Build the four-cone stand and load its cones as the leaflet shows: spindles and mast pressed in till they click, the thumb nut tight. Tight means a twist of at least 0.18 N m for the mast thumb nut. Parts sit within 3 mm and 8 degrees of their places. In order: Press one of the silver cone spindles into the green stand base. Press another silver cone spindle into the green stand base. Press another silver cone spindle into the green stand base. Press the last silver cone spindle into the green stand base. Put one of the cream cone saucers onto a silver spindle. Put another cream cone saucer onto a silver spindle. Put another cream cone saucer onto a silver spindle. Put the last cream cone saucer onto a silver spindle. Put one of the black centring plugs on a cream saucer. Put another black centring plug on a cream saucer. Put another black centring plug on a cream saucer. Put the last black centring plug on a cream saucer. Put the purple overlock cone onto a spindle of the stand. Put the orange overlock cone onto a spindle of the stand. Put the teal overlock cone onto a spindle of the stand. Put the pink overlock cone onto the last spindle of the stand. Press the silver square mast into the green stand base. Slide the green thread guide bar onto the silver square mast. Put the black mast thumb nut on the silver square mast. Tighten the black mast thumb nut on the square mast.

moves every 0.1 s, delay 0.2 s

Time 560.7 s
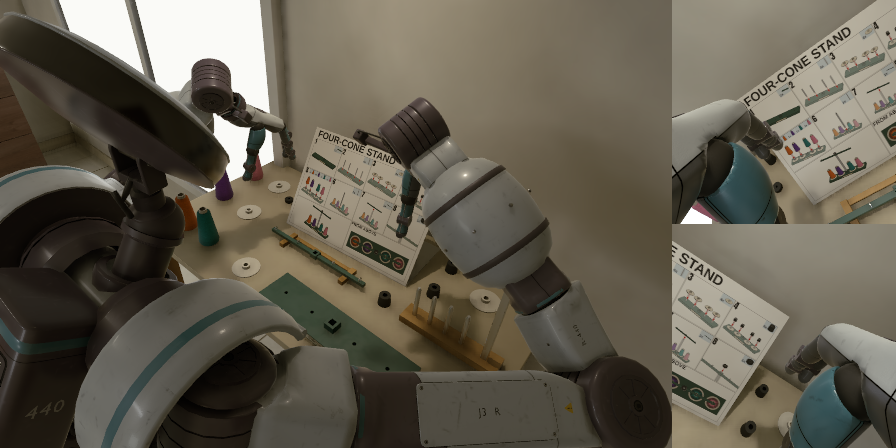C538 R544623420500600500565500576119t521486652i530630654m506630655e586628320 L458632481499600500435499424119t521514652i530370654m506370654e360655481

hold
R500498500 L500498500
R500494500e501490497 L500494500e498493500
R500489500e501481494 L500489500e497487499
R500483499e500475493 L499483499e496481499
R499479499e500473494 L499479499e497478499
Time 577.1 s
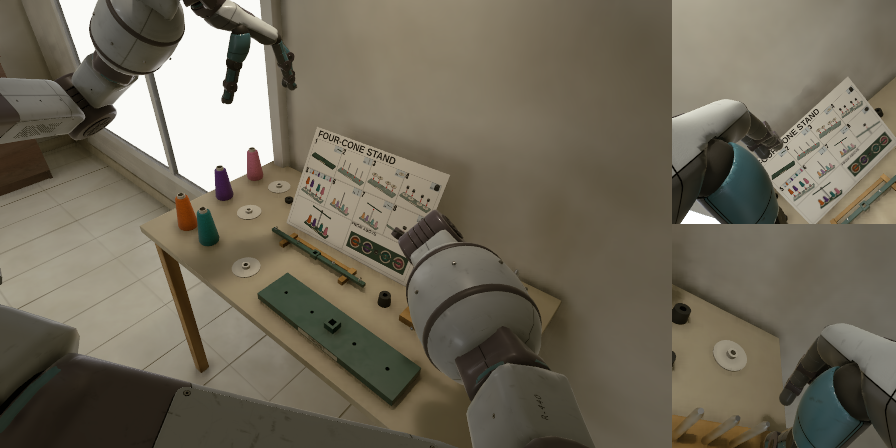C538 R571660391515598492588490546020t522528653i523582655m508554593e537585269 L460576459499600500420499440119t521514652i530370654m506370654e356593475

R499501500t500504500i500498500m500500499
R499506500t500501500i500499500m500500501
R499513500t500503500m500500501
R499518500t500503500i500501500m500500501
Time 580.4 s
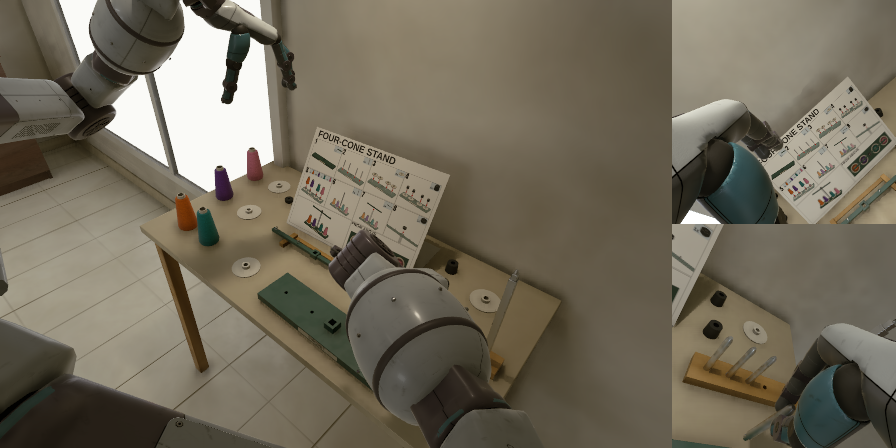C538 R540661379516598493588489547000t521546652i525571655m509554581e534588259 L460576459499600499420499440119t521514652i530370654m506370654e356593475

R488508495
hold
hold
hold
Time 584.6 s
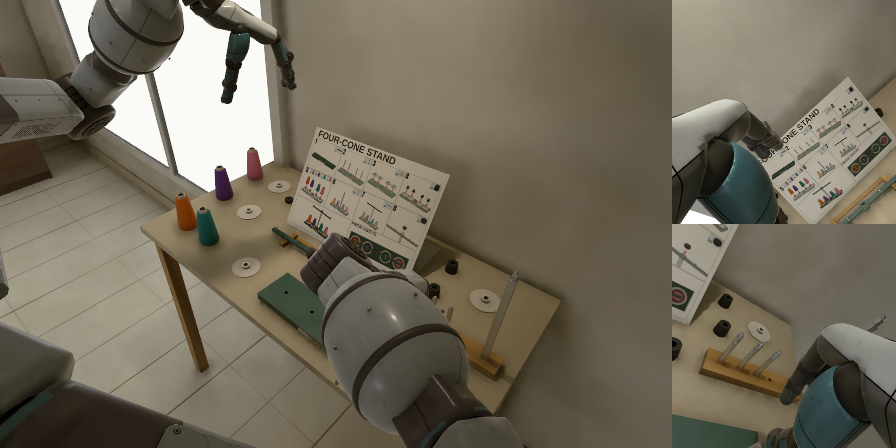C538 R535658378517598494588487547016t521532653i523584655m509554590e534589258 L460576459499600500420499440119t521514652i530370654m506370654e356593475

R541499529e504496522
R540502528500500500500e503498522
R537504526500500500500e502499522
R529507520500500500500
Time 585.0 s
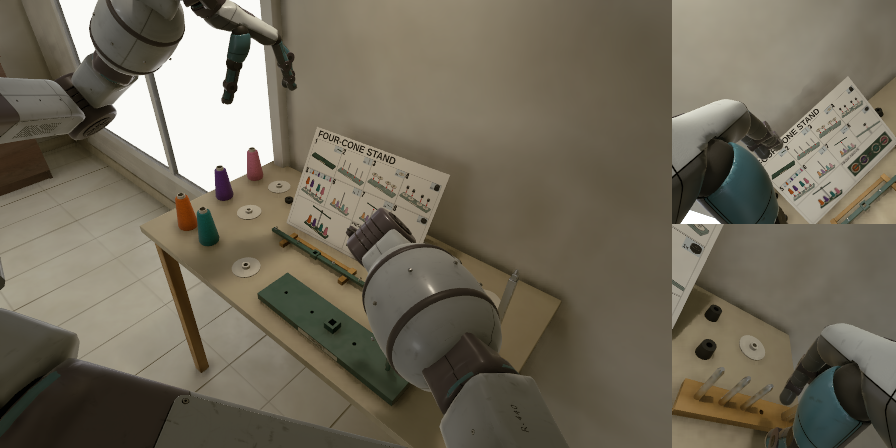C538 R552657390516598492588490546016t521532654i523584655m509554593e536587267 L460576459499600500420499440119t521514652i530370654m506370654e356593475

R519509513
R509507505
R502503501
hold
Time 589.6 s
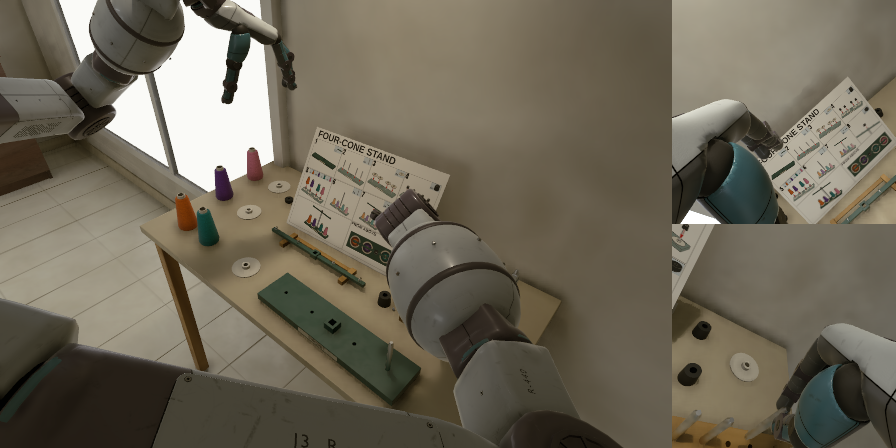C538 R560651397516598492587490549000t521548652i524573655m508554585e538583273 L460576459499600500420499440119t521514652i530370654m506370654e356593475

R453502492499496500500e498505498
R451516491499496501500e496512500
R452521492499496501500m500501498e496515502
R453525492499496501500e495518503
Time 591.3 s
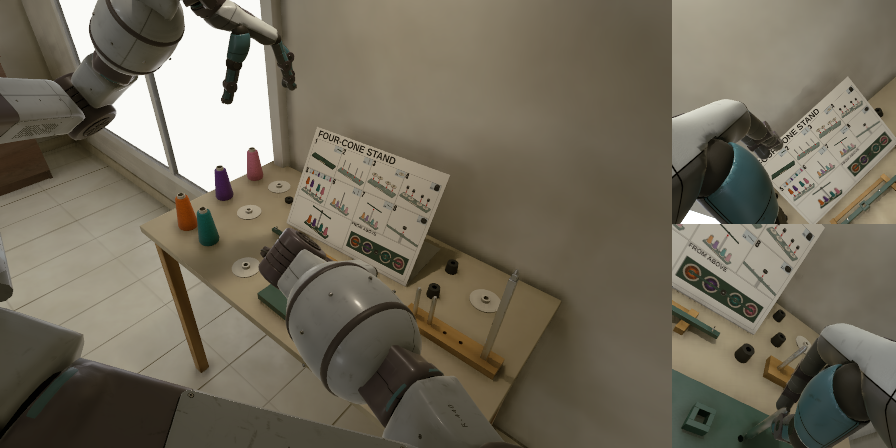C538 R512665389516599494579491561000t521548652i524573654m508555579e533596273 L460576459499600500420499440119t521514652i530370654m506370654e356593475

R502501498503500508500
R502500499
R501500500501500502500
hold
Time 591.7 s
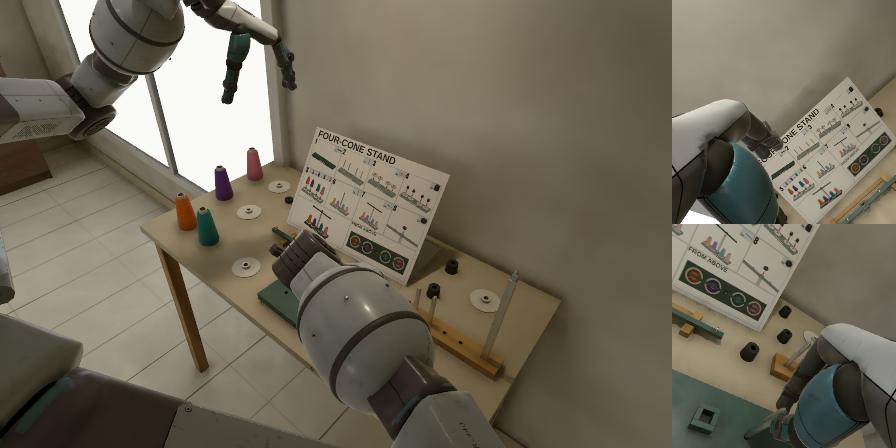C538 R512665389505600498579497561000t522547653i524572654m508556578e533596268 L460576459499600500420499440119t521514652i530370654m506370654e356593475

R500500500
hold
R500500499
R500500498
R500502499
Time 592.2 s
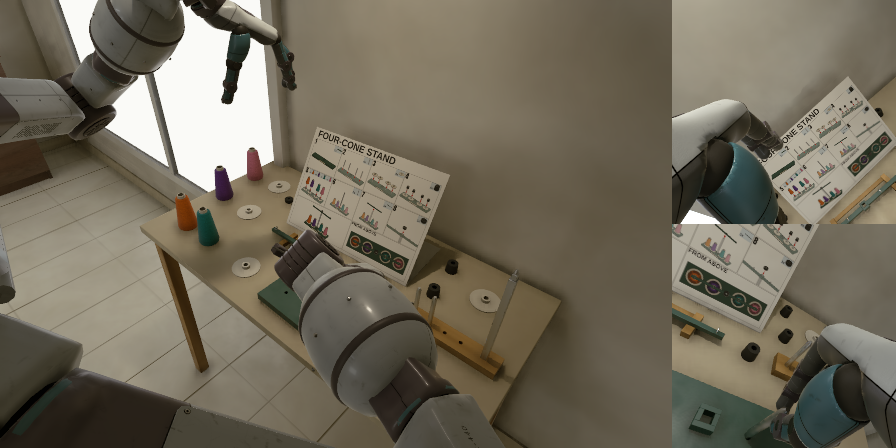C538 R512665389505600499579497561000t522547653i524572654m508556578e533596267 L460576459499600500420499440119t521514652i530370654m506370654e356593475

R500504500
R500505500
R500505500
R500505500
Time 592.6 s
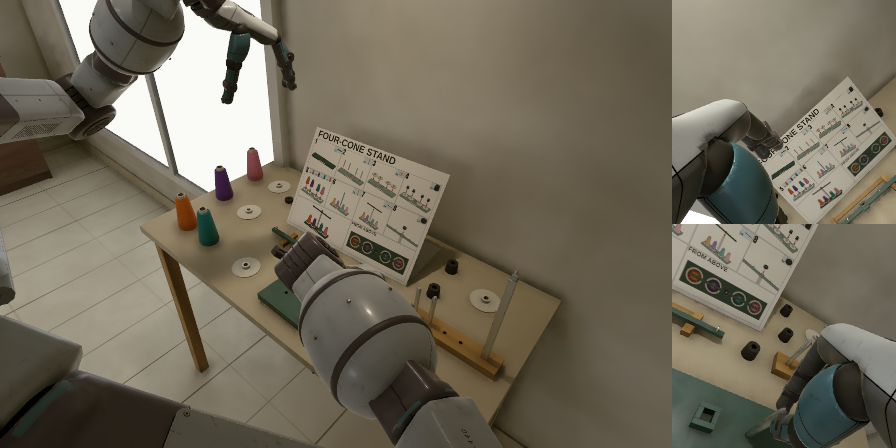C538 R512666388505600499579497561000t522547653i524572654m508556578e533596267 L460576459499600500420499440119t521514652i530370654m506370654e356593475

R500505500e500499503
R500505501499500500500
R500505501
R500506501499500500500
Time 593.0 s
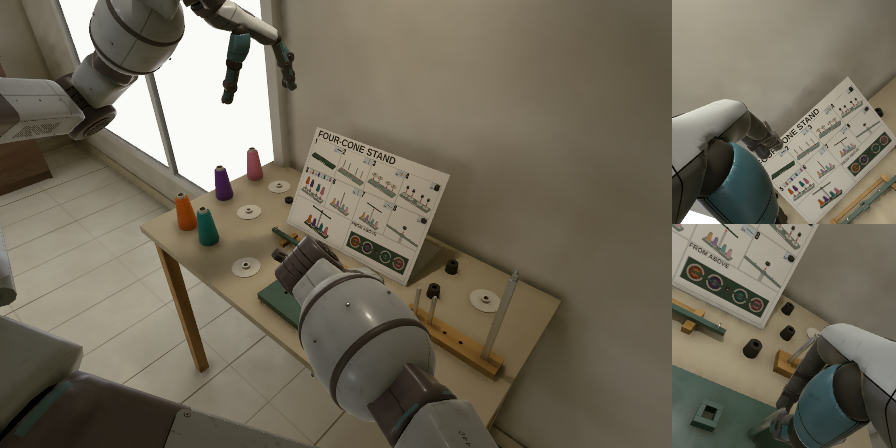C538 R512668388505600499580497561000t522547653i524572654m508556578e532597267 L460576459499600500420499440119t521514652i530370654m506370654e356593475

R501507500
R501509500
R501500500
Rt501514495
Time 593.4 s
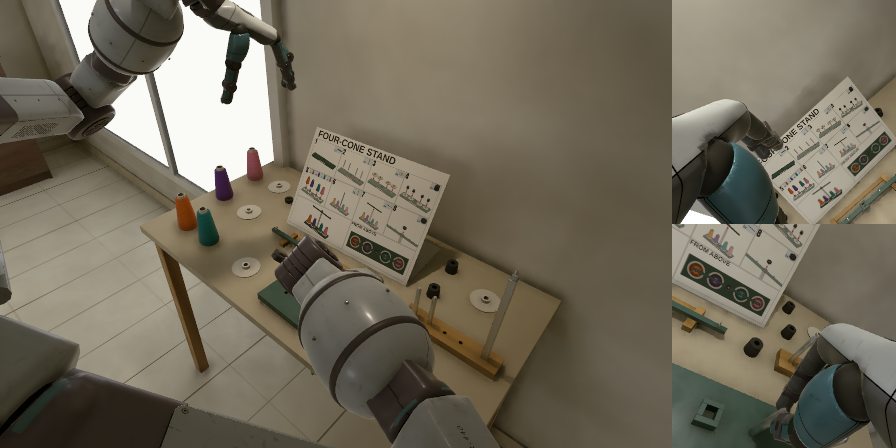C538 R512669389505600498580498561000t522547653i524572654m508556578e532597268 L460576459499600500420499440119t521514652i530370654m506370654e356593475

R501501501
hold
hold
hold
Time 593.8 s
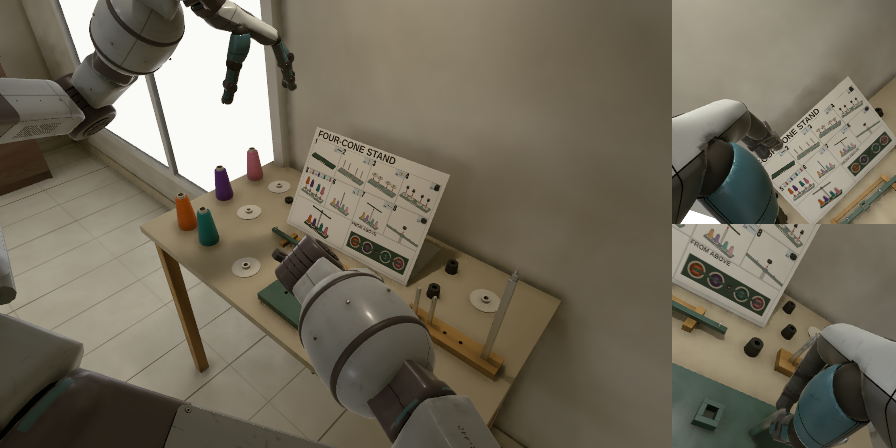C538 R512669389505600497579498561000t521546653i524571654m508556578e532597268 L460576459499600500420499440119t521514652i530370654m506370654e356593475

R501500500t501508498i501494498
Rt500499500i500499500
Ri500501500
hold
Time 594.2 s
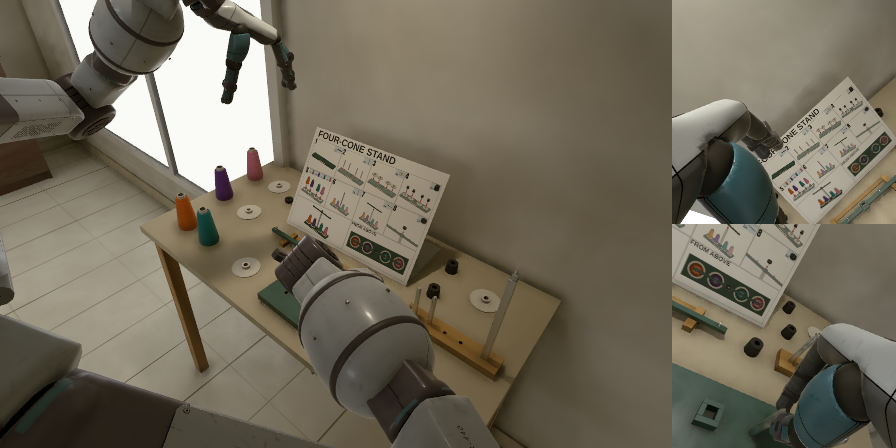C538 R512669389505600497579498561000t521546653i524571654m508556578e532597268 L460576459499600500420499440119t521514652i530370654m506370654e356593475

Rt500500499i500501500
R500499500i500501500
R500492500t500495500i499505500m500500501
R500483500t500488500i499510500m500500502
R502476501t500489500m500498509e505487502
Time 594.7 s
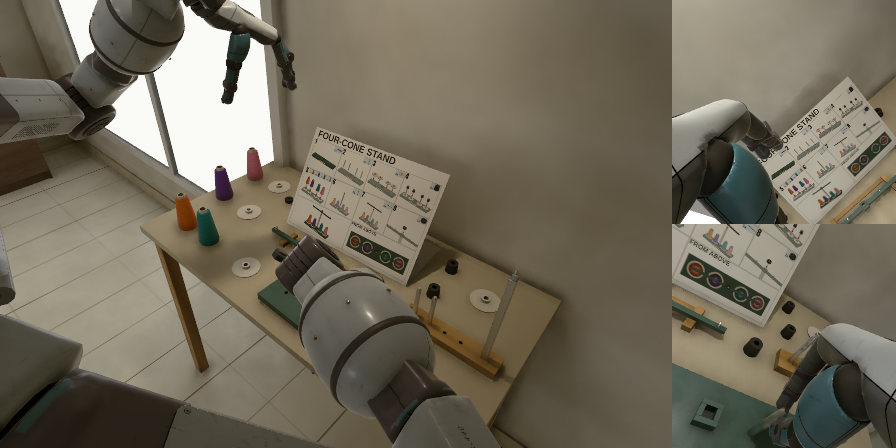C538 R512668389505600497580498561003t521542653i524574654m508556578e533596268 L460576459499600500420499440119t521514652i530370654m506370654e356593475

R506473503499500500500t500494500m500498510
R519477507499500498500m500499505
R533484512499500497500i499500501m500500503
R543492516499500497500m500500503e505488506
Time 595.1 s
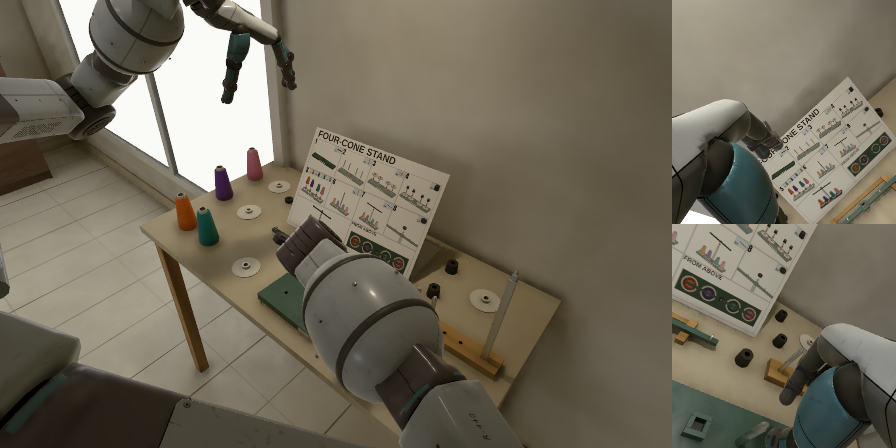C538 R514658390505600497579498561016t521532653i523583654m509554587e534592268 L460576459499600500420499440119t521514652i530370654m506370654e356593475

R548496518499500496500e505488508
R549500518500500496500m500500503e503492508
R548503518500500496500m500500503e502495509
R546506517500500496500e501497511
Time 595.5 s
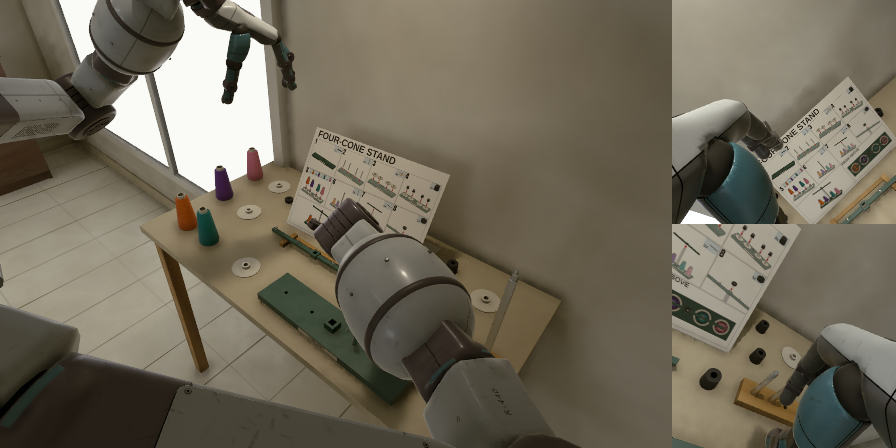C538 R533655396510599495579495561016t521532653i523583655m509554590e536587271 L460576459499600500420499440119t521514652i530370654m506370654e356593475

R543507516500500496500m500501501e501499511
R533509512500500496500e500502509
R520511508e499504506
R509507503
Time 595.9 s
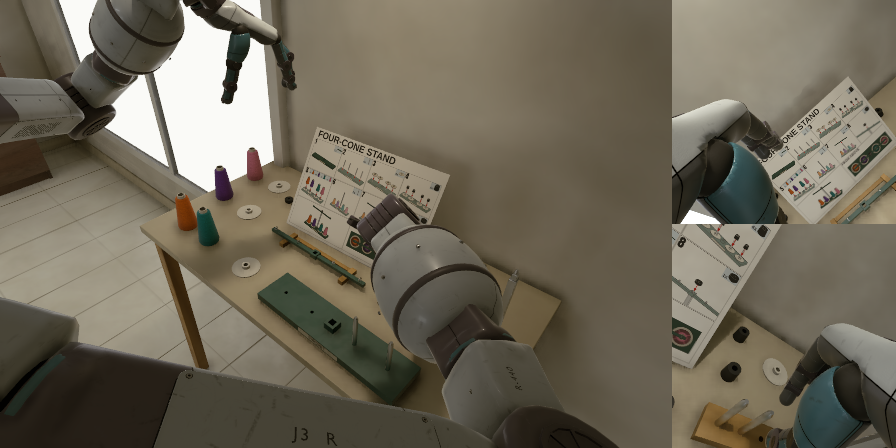C538 R552657402515599494579492561016t521532653i523583655m509554593e537586275 L460576459499600500420499440119t521514652i530370654m506370654e356593475

hold
hold
R499501500
hold
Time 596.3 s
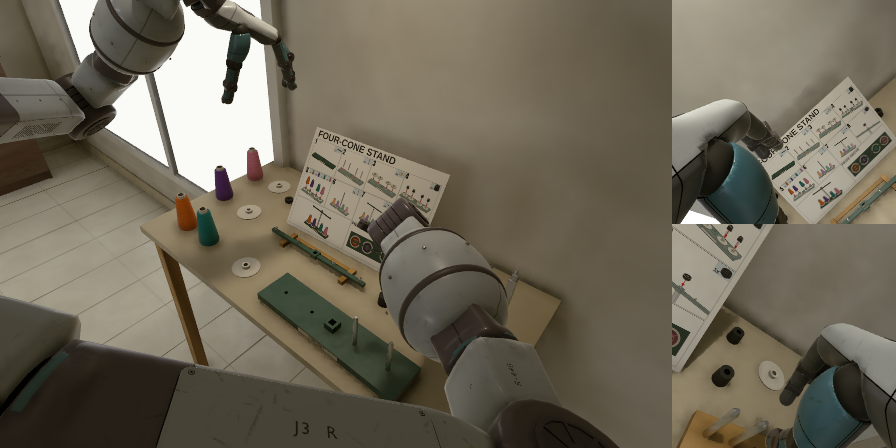C538 R556659404516598494579490561016t521532653i523583655m509555593e537586277 L460576459499600500420499440119t521514652i530370654m506370654e356593475

hold
hold
R500501500
hold
hold
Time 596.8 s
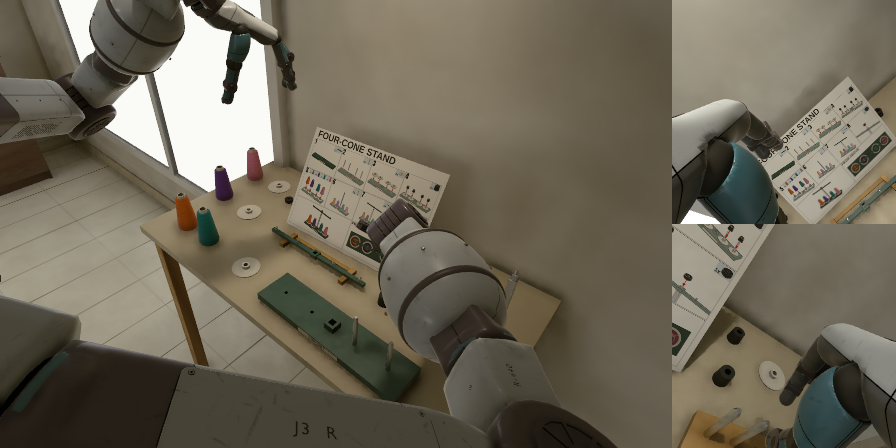C538 R555660404517598494579490561016t521532653i523583655m509555593e537587277 L460576459499600500420499440119t521514652i530370654m506370654e356593475

hold
R500506500t500502501i500497500
R500513500t500500501i500497499
R500518500t500506499i501491498m500500499
R499519500t500503500i500499500m500500501
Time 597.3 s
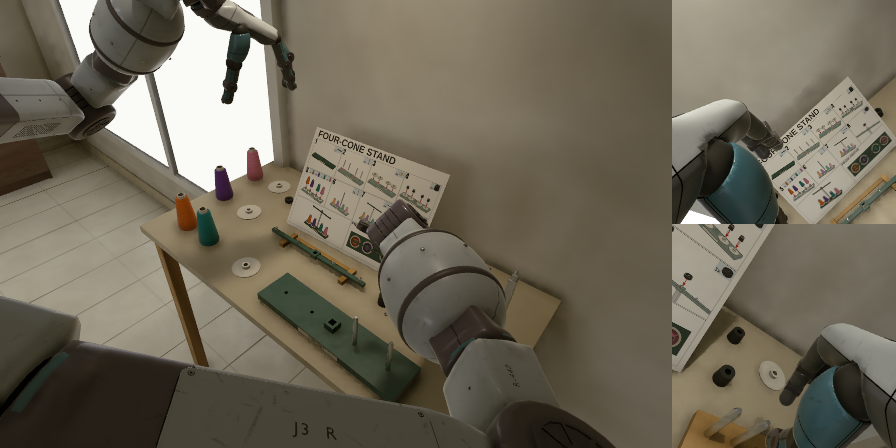C538 R555661404517598494579490561016t521533653i523583655m509555593e537587277 L460576459499600500420499440119t521514652i530370654m506370654e356593475

R499518500t500505499i500497500m500499500
R500515500t501508498i501493498m500500496e498505502
R500509500501500500500t500499500i500502500m499500500e499501501
Rm500500501
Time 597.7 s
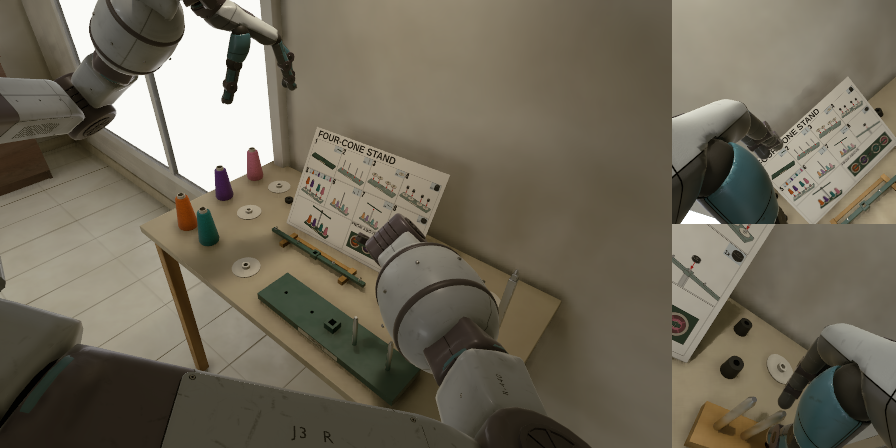C538 R555668404516598494579490561009t521537653i523578655m509554593e535591278 L460576459499600500420499440119t521514652i530370654m506370654e356593475

hold
Rm500500501
hold
R500500501
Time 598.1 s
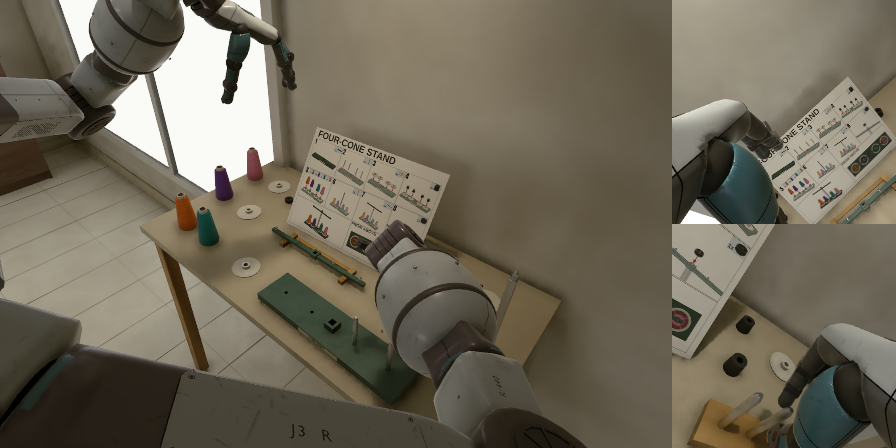C538 R555671404517599495579490561010t521536653i523579655m509554592e535591278 L460576459499600500420499440119t521514652i530370654m506370654e356592475

hold
hold
R500499500
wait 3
R500502499t500503500i500498500
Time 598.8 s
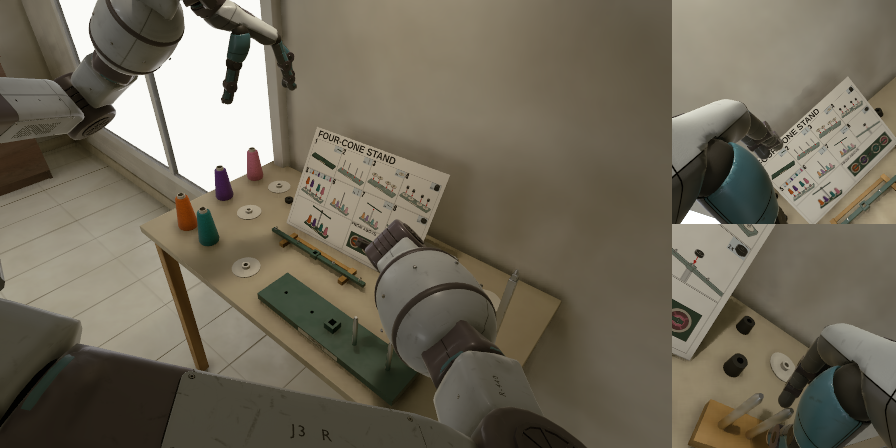C538 R555670404517599495579490561011t521536653i523580655m508554593e535591278 L460576459499600500420499440119t521514652i530370654m506370654e356593475

R500503499t500505500i500496500
hold
Rt500504500i500496500
Rt500503500i501496500
Rt500503500i501496500
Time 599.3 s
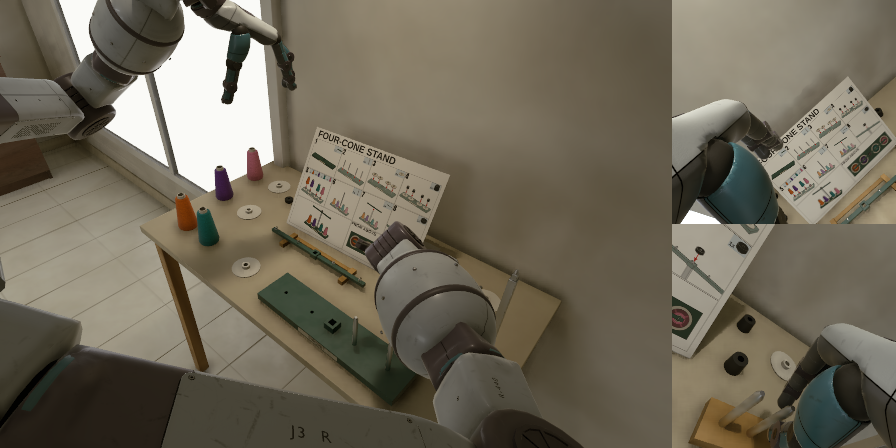C538 R555671404516599495579490561005t522540653i524577655m508554593e535592278 L460576459499600500420499440119t521514652i530370654m506370654e356593475

Rt500504500i501496500
Ri500496500
Rt500502499i500498499
R500499500t501508497i501492497m500500497
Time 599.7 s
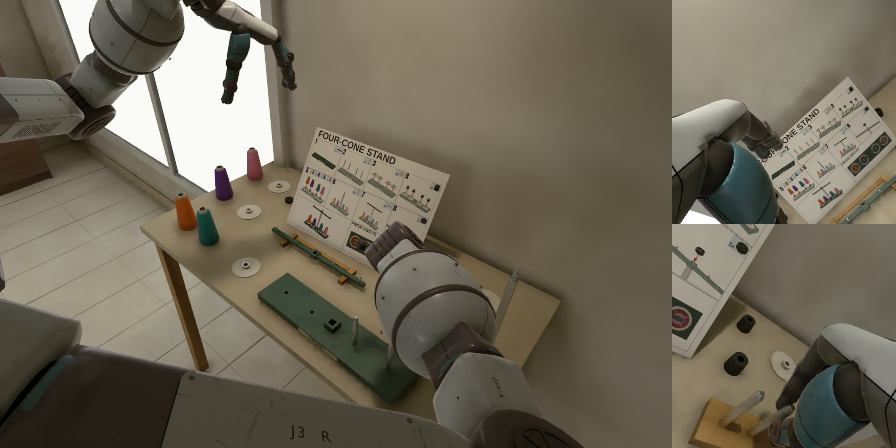C538 R555671404517599495579490561000t522543653i525572655m508554593e535592278 L460576459499600500420499440119t521514652i530370654m506370654e356593475

R500492500t501514495i502487495m500499496
R500482500t501515495i502486495m500500496
R499470500500499500500i502486495m500500496
R498461500m501500496e507481496
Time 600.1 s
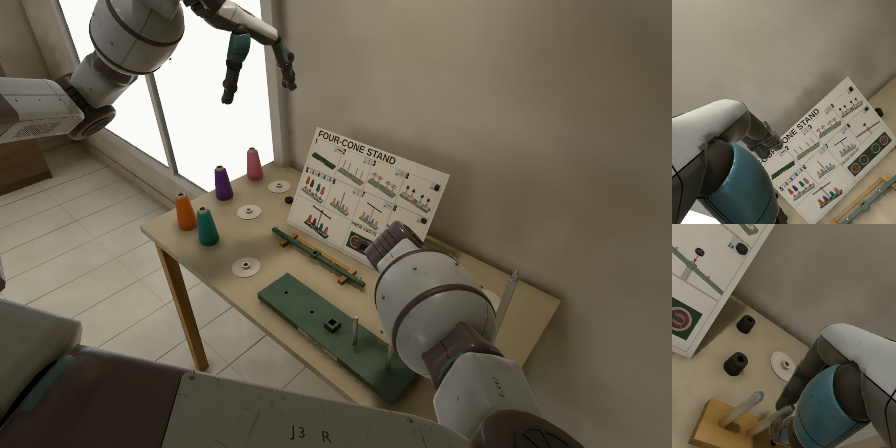C538 R555670404517599495579490561000t522545652i524571654m508554590e535591278 L460576459499600500420499440119t521514652i530370654m506370654e356593475

R495453500500498500500m500500496e508476496
R489450501499497500500t502514496m500500496e507476497
R477458503499497500500e505483501
R466470504500497501500t503514496m500500496e503491506
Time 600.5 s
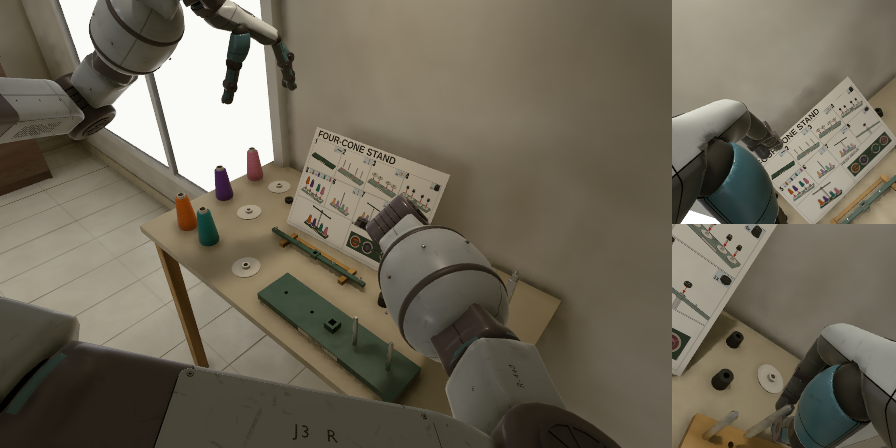C538 R554654404517598496578489562000t520546652i524570654m509554585e537584276 L460576459499600500420499440119t521514652i530370654m506370654e356593475

R454489505499497501500e501501510
R449500506499497500500e498507515
R446511506499497500500m500501498e496513519
R447516505500497500500t503511496i502488496e495516519
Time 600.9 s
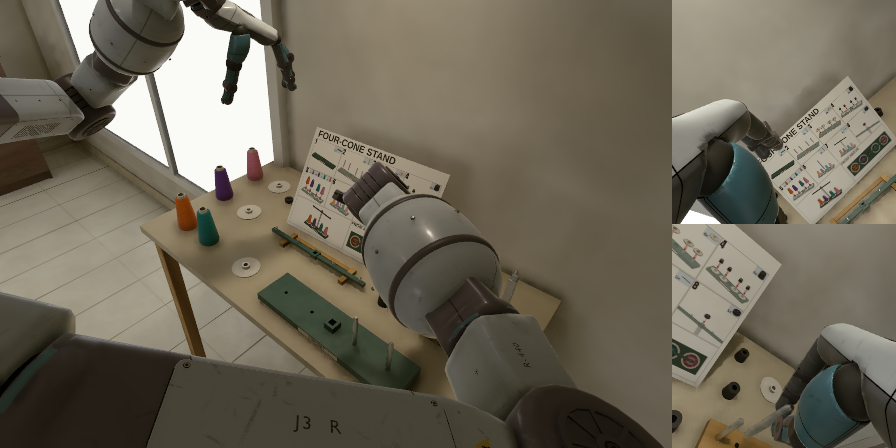C538 R541642405517599497575490565000t520546652i524570654m509554581e539580277 L460576459499600500420499440119t521514652i530370654m506370654e356593475

R447520505500497500500t503509497i502490497m500501498e493519520
R449520505500497500500t503508498i501492498e492519522
R449521506500496501500t502505499i500495499e490520523
R449525505499496501500e489523523
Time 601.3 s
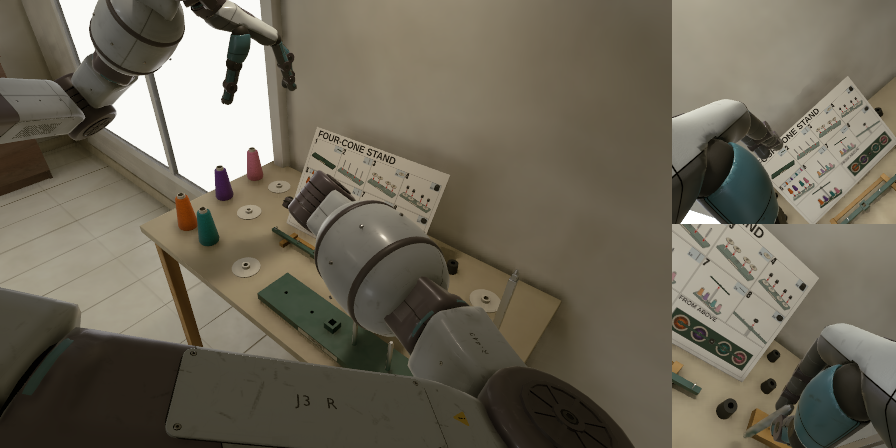C538 R519648408517598497572489569000t521546652i525570654m509555579e537587285 L460576459499600500420499440119t521514652i530370654m506370654e356593475

R452523505500497500500i501494498e487522523
R456524504500497500500t501507499i501493498e487522522
R468522503t501507498e489518516
R480519501
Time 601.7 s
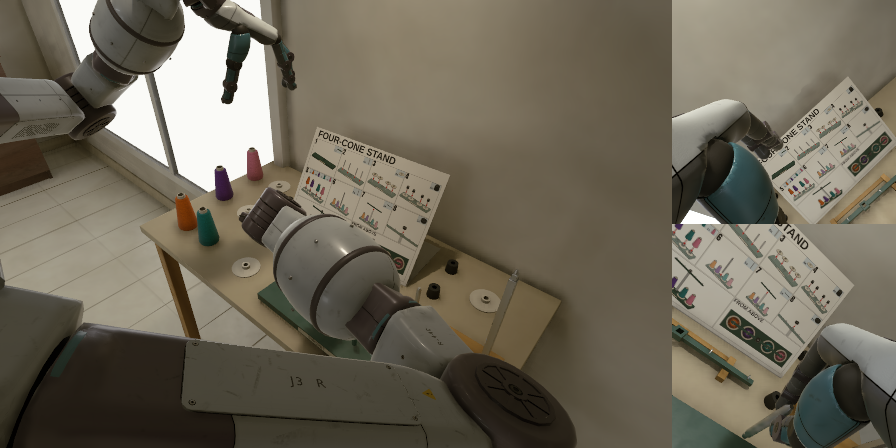C538 R498657411517599498568490572000t522545653i524571655m509556578e532596295 L460576459499600500420499440119t521514652i530370654m506370654e356593475

R492509501t501508498i501492498
R497504500t501507498i501493498
hold
hold
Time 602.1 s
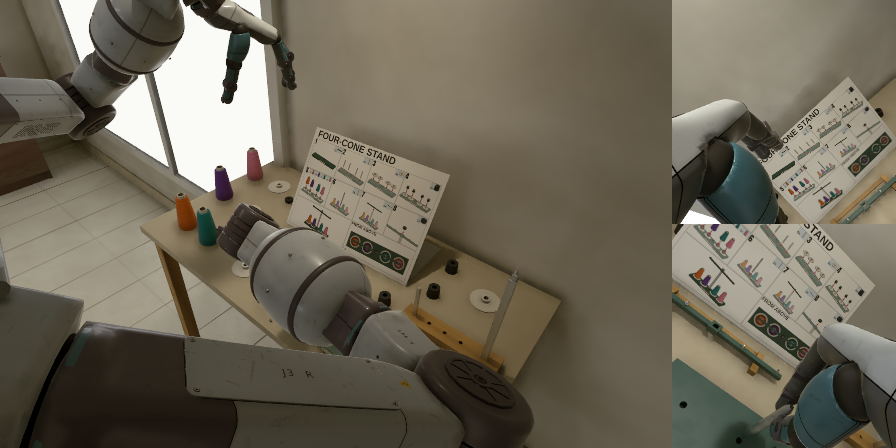C538 R488665412517598498567490573000t522545653i524571655m509556578e529602300 L460576459499600500420499440119t521514652i530370654m506370654e356593475

hold
hold
R500500499
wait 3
R501501500
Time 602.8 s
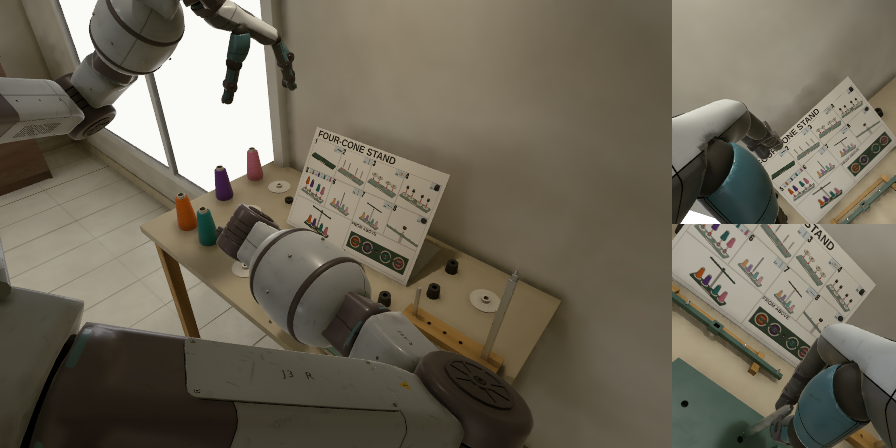C538 R488665411517599498567490573000t521545653i524571655m509556578e529602299 L460576459499600500420499440119t521514652i530370654m506370654e356593475

R501503499
R501505498
R500506499
R500505500
R499505500
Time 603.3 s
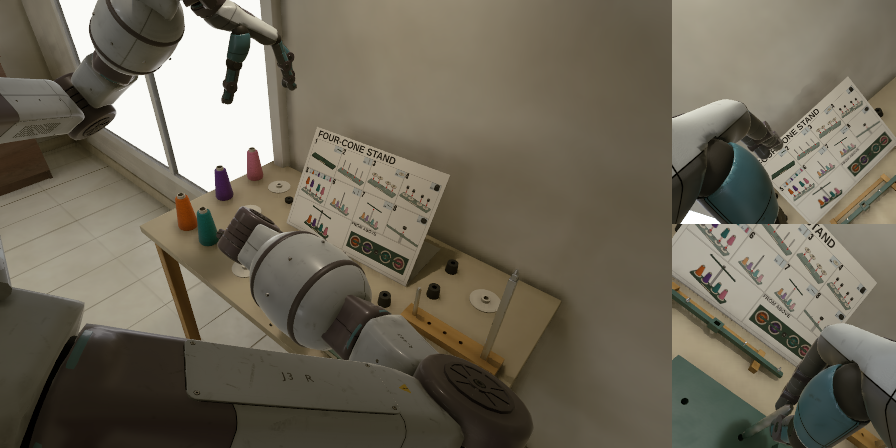C538 R488666411517599498567490573000t521545653i524571655m509556578e528602299 L460576459499600500420499440119t521514652i530370654m506370654e356593475

R500506500
R500506500
R500506499
R500505499
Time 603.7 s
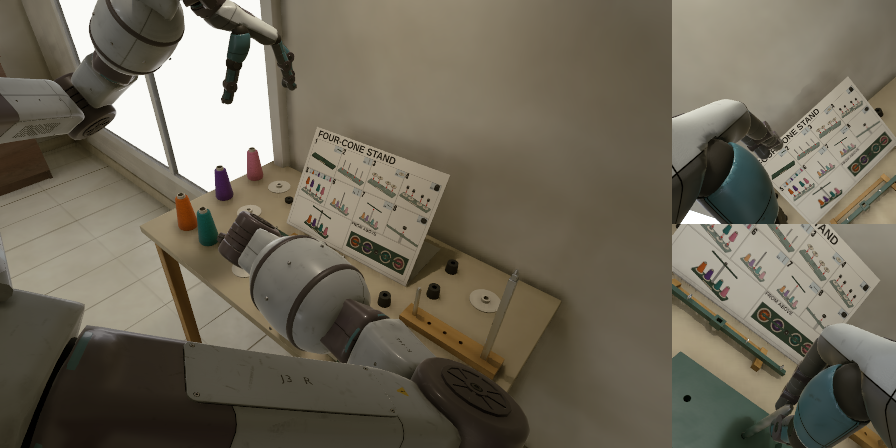C538 R488668411517599498567490573000t521545653i524571655m509556578e528604299 L460576459499600500420499440119t521514652i530370654m506370654e356593475

R501505499501500501500
R501505500
R500506500e500499499
R500506500i501492497e500499501
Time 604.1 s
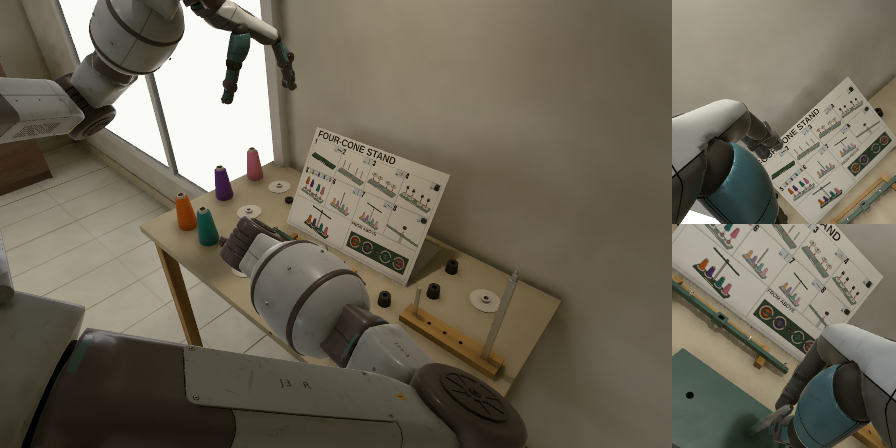C538 R488671411516599499567490573000t521545653i524571655m509556578e527605298 L460576459499600500420499440119t521514652i530370654m506370654e356593475

R500506500t502509498i502490497
R500506500t502511497i502489496
Rt503512496i502488496
Rt503513496i502486495
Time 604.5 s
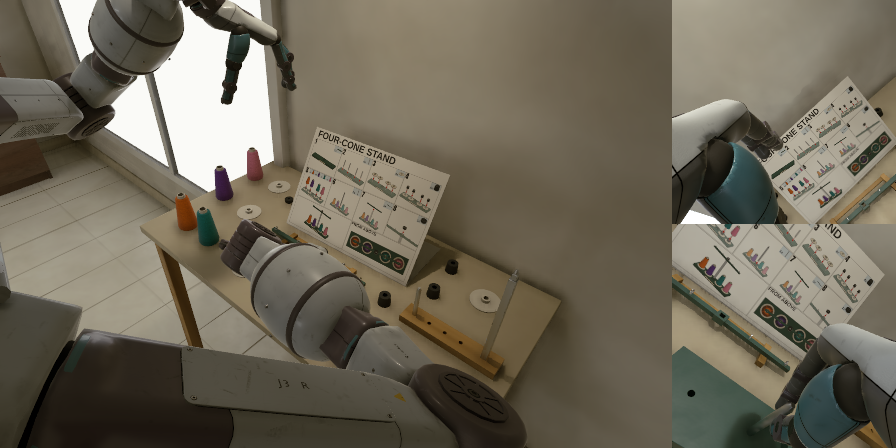C538 R488672411516599499567490573000t521546653i524570655m509556578e527605297 L460576459499600500420499440119t521514652i530370654m506370654e356593475

Rt503515495i502485494
Rt502508497i502492497
Rt500501500i500499500
R500502500t500499500i500501500
Rt500499500
Rt501499500i500501500
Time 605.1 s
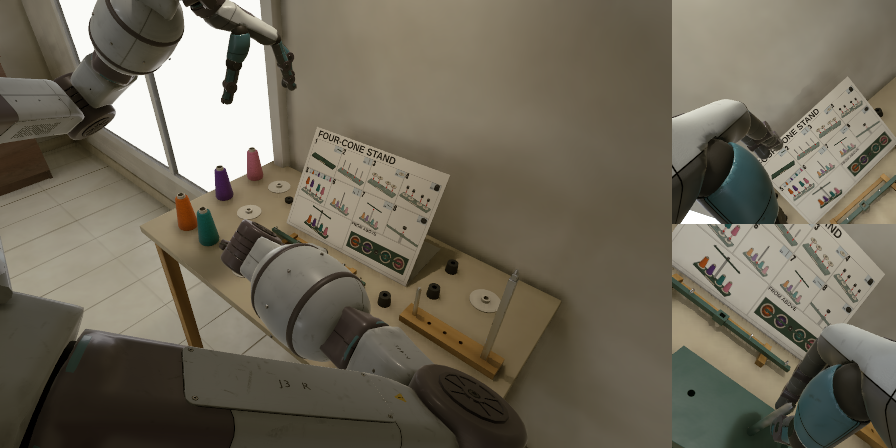C538 R488672411516599499567490573000t521545653i524571655m509556578e527605297 L460576459499600500420499440119t521514652i530370654m506370654e356593475

Rt501499500i500501500
R499496501t501495500i500504500
R500488501t501490500i499508500m500499506
R502479500t500490500i498510500m500499505
R505474500m500499509e507486500
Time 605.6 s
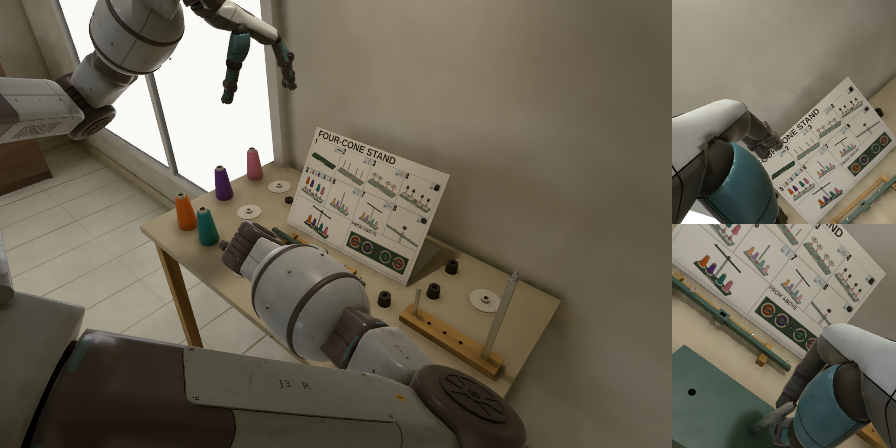C538 R488672411516599499567490573001t521543653i524573655m509556578e527605297 L460576459499600500420499440119t521514652i530370654m506370654e356593475

R513475500m500500505e510482497
R528478501
R543485500499500500500m500500503
R552490500m500500503e511480478
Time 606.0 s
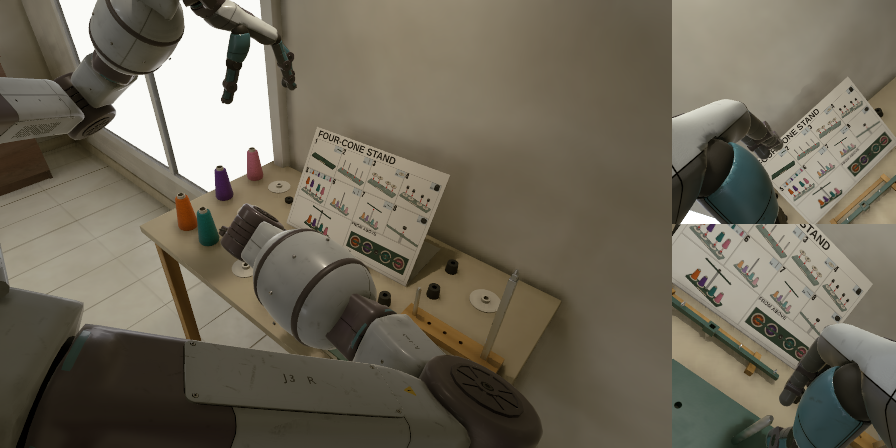C538 R491662411516599499567489573015t521533653i523583655m509554587e530600297 L460576459499600500420499440119t521514652i530370654m506370654e356593475

R554494500m500500503e510481478
R554496500m500500503e509483479
R553499500500500500500e507486481
R554499500m500500502e505488483
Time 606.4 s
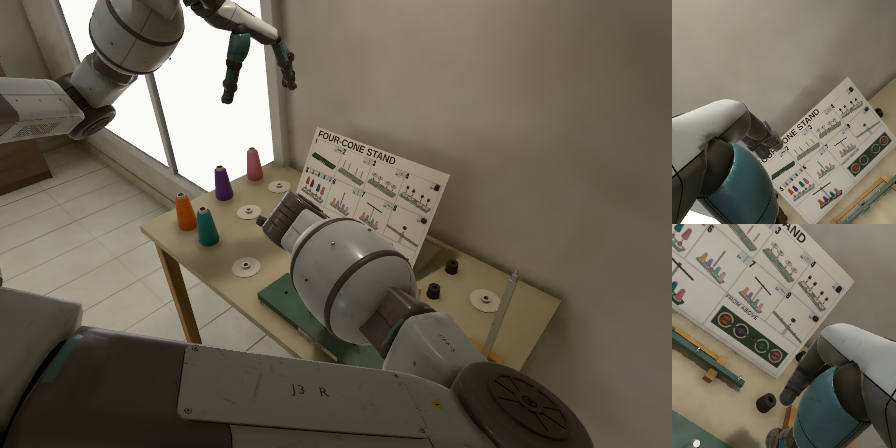C538 R511657411517599498567490573016t521533653i523583655m509554590e535592289 L460576459499600500420499440119t521514652i530370654m506370654e356592475

R553500501e504489486
R552503500e503491489
R544505500500500499500
R532506500
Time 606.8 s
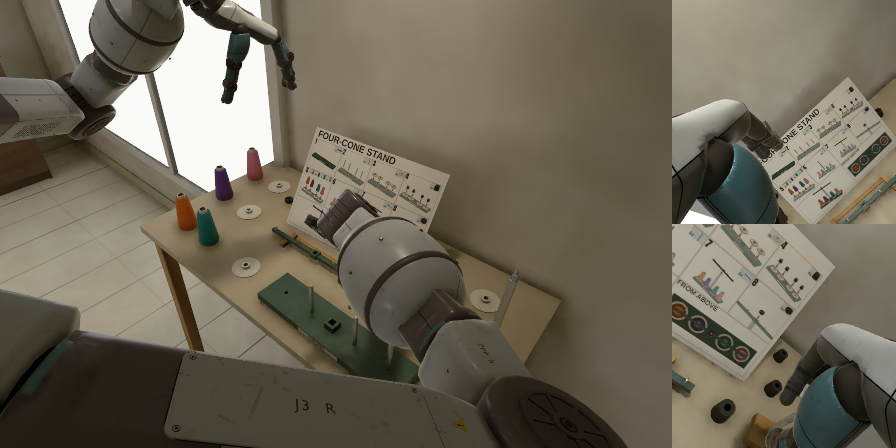C538 R533657410517599498567491573016t521533653i523583655m509554593e537586282 L460576459499600500420499440119t521514652i530370654m506370654e356593475

R518507500
R508504500
hold
hold
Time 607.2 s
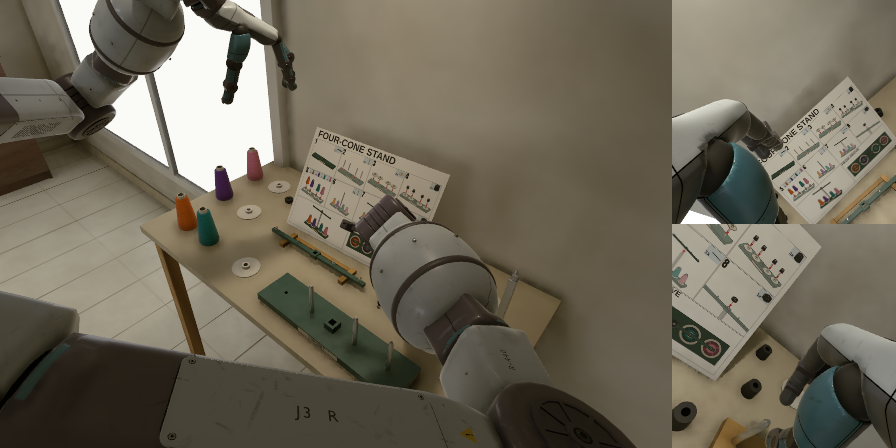C538 R548659410517598497567491573016t521533653i523583655m509554593e537585280 L460576459499600500420499440119t521514652i530370654m506370654e356593475

hold
hold
hold
R499501500
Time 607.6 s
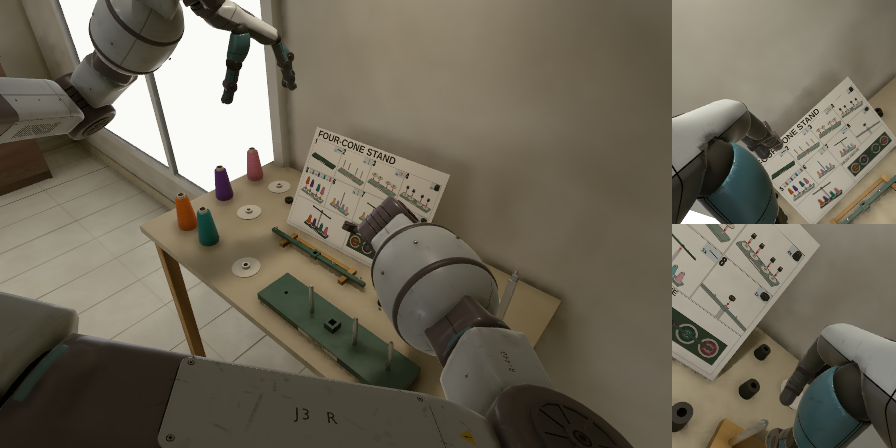C538 R548659410517598497567490573016t521533653i523583655m509554593e537585279 L460576459499600500420499440119t521514652i530370654m506370654e356593475

hold
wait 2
R500507501t500502500i500497500
R500513501t500501500i500498500
R499519500t501506499i501494499m500500498
